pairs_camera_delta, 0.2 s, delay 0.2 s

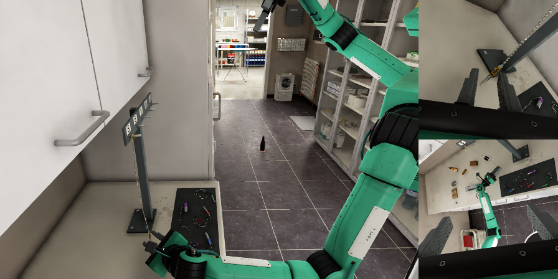R 165 -387 808, -47 87 -14, -5 13 99, 110. L -177 307 780, -63 -5 77, 58 -70 43, 28. Camera 671, 0 -91 -42

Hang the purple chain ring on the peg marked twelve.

R: position x=+0 y=+0 z=+0 | L: position x=+8 y=+1 z=-11 rotation rx=+0.0 ry=+0.0 rz=+0.1 grip=+1
